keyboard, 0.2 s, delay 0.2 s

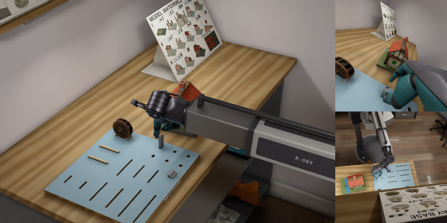R -38 1018 1392, -21 97 12, 49 0 87, 13, tips 15 25 122, 15 70 123, 6 36 86, -8 32 78, -18 32 70. Base. Camera 1954, -1 56 83, 100 2 0

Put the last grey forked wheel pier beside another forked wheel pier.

> f9 w1 e1 x1
